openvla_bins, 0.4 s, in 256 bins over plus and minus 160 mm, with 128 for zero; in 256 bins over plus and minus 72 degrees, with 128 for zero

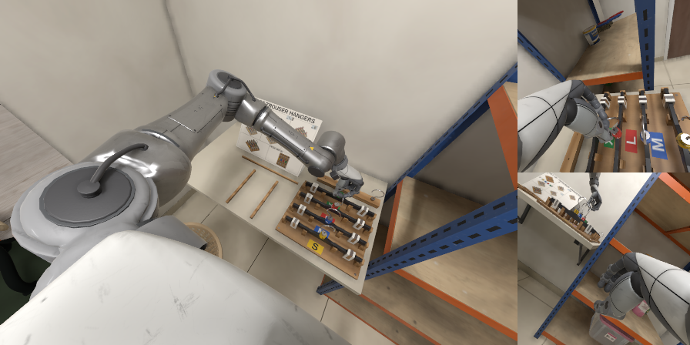R 301 661 469, 23 21 95, 41 -91 10, 26, tips 15 30 134, 25 71 135, 6 72 136, -11 72 131. L 316 89 668, -5 75 66, -100 -6 -1, 0, tips 18 -42 123, 19 -59 124, 7 -48 68, -11 -46 60. Base. Head 33 51. Camera 1593, 0 -63 -78

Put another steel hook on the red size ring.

128 128 128 128 128 128 63 128 128 128 128 128 128 128 128 128 128 128 128 129 134 136 145 144 157 21 127 134 127 127 121 128 127 128 135 128 131 135 128 128 128 128 128
